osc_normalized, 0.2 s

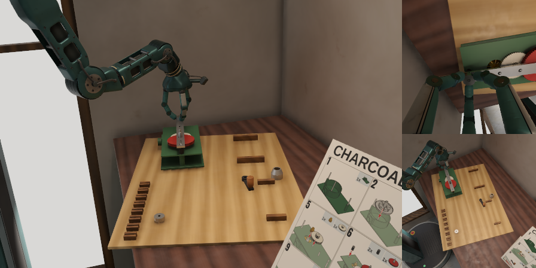R 480 233 102, 0 0 -100, -77 -64 0, 20, tips 0 -18 153, 16 9 153, -16 9 152. Base. Camera 241 -1107 562, 21 91 -37, 97 -25 -5

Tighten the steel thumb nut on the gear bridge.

[-0.001, 0.005, 0.004, 0.000, 0.000, 0.000, 0.72, 0.000, -0.030, 0.011, 0.035, 0.019, 0.013, -0.031, 0.019, 0.013, 0.000, 0.000, 0.000]
